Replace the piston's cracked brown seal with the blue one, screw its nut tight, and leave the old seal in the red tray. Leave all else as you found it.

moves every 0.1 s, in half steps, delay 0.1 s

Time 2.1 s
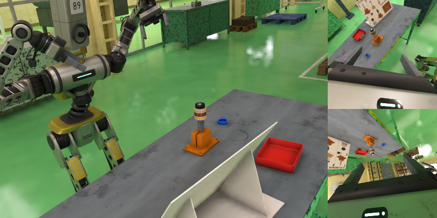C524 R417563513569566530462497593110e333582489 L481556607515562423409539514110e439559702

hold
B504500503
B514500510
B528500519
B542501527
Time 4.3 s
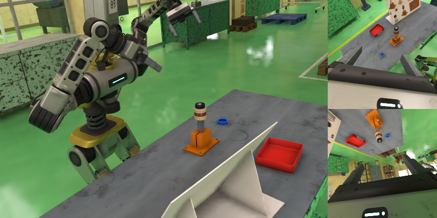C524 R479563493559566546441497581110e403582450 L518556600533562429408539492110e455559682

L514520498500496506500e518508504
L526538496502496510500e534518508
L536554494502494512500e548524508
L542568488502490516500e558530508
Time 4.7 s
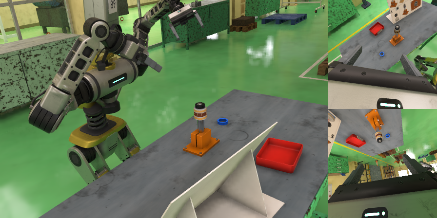C524 R479563493559566546441497581110e403582450 L522561599531564430407535490110e462563683

L544580480502488518500e568538506
L544592472502488518500e576548502
L540598464500490518500e578556496
L534598454500490518500e580560490
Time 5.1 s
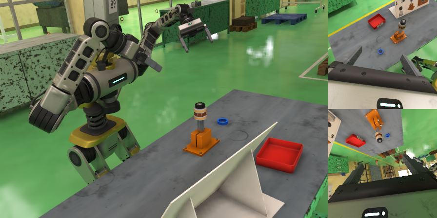C524 R479563493559566546441497581110e403582450 L531577595529568433404523483110e474570684

L524596444498490516500e578564484
L514590438496492514500e572568480
L504580436494494512500e566568474
L496568436492496510500
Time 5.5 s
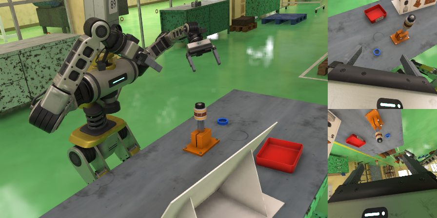C524 R479563493559566546441497581110e403582450 L536601582524571433403509476110e495588679

L488554440492496508500
L486542448492498506500
L486530458492498504500
L488520470494498504500
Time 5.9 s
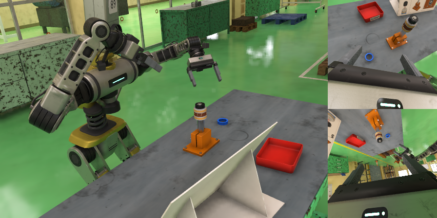C524 R479563493559566546441497581110e403582450 L534611570521568430404503473110e502597674

L492510482
hold
L500500500
L500500500
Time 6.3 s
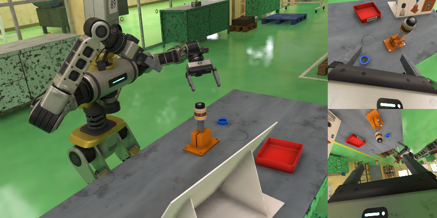C524 R479563493559566546441497581110e403582450 L533614566521567428404500473110e504602671

hold
R502504502504506504460
R516518512518530528460
R534538524534558554460
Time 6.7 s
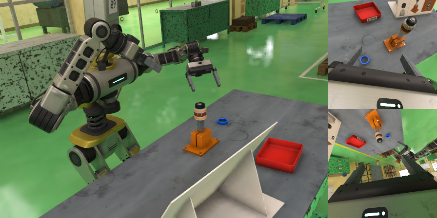C524 R479564494559567545445492583089e403582450 L532614566521567428404500473110e505602671

R552556536534574566488
R562568544528580570500
R564572548522586568500
R564572548516592564500
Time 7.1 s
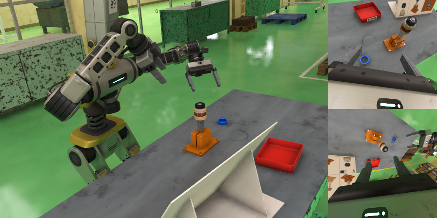C524 R493579504540586531521458588062e420573456 L533614566521567428404500473110e505602671

R564572546508596560500
R564572546502598556500
R564570546498600548500
R562568546494602542500
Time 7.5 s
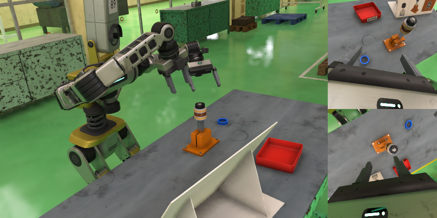C524 R505593513519597515582476552062e435567467 L533614566521567428404500473110e505602671

R556560542492602534500
R550550538492604524500
R544538530494604514500
R536530524496596506500
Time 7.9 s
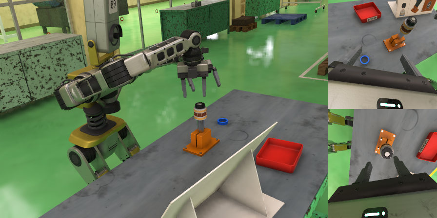C524 R517605521501600501598499478062e452565486 L533614566521567428404500473110e505602671

R520518514498560500500
R506506506
hold
R500498500500500500500
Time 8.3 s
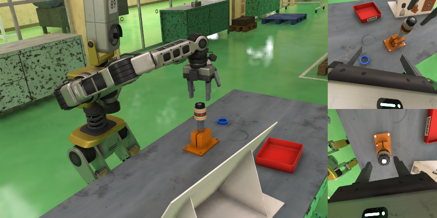C524 R521609524500600500583500445062e457566494 L532614566521567428404500473110e505602671

hold
hold
R498514492502498500490
R498530486
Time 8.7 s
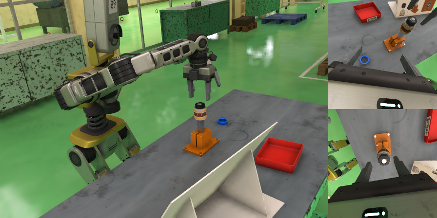C524 R521610523500600500584500445052e456567493 L532614566521567428404500473110e505602671

R498536488
R500532496
R500518498
hold
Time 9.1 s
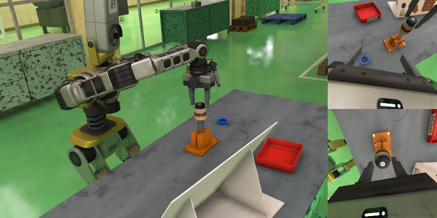C524 R520616522500600500584500445052e456569490 L533614566521567428404500473110e505602671

R500500500
R500500500500500500460
R500500500500500500460
R500500500500500500460
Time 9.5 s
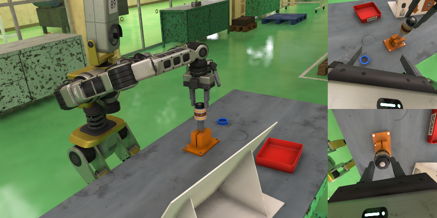C524 R521616522500600500584500445037e456569490 L533614566521567428404500473110e505602671

R500500500500500500490
R500500500500500500490
R500500500500500500490
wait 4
R500500500500454500500
R500500500500406500500
R500500500500390500500
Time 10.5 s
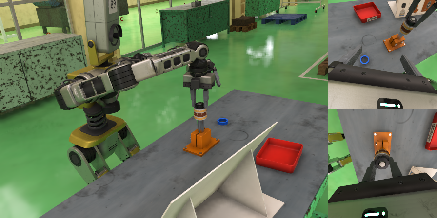C524 R521616522500600500597500477037e457570490 L533614566521567428404500473110e505602671

R500500500500390500500
R500500500500390500500
R498500500500390500500
R498500500500390500500
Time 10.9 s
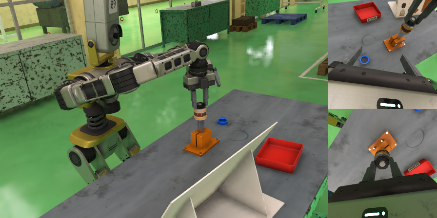C524 R521616522500600500582500557037e457573489 L533614566521567428404500473110e505602671

R498500500500390500500
R498500500500390500500
R498500500500390500500
R498500500500390500500
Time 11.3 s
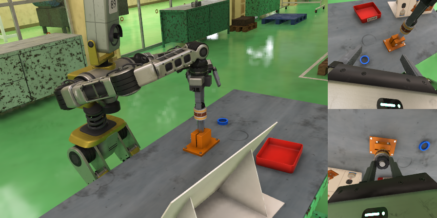C524 R521616522500600500524500597037e458574489 L533614566521567428404500473110e505602671

R498500500500390500500
R498500500500390500500
R498500500500390500500
R498500500502390500500
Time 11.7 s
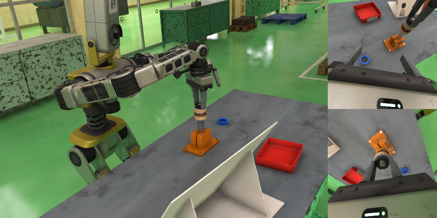C524 R521616522500600500436500576037e458576489 L533614566521567428404500473110e505602671

R498500500500390500500
R498500498500390500500
R498500498500390500500
R498500498500390500500
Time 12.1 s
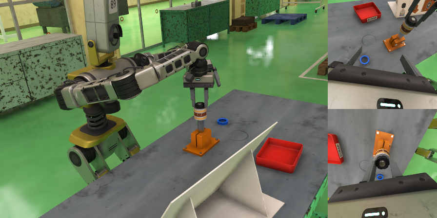C524 R521616522500600500401500514037e458577489 L533614566521567428404500473110e505602671

R500500498500390500500
R500500498500390500500
R500500498500390500500
R500500498500390500500
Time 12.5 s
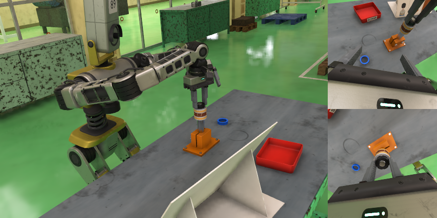C524 R521616522500600500423500436037e459578489 L532614566521567428404500473110e505602671

R500500498500390500500
R500500500500390500500
R500500500500398500500
R500500500500436500500
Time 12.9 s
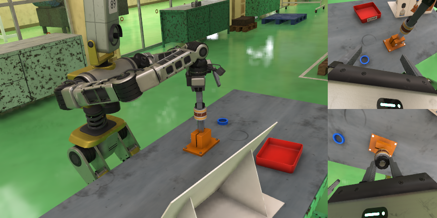C524 R520616522500600500496500400037e459579489 L532614566521567428404500473110e505602671

hold
hold
hold
R500500500500500500510
hold
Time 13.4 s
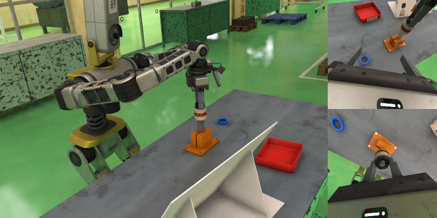C524 R520616522500600500514500401037e459579489 L532614566521567428404500473110e505602671

hold
hold
R500500500500524500500
R500500500500568500500
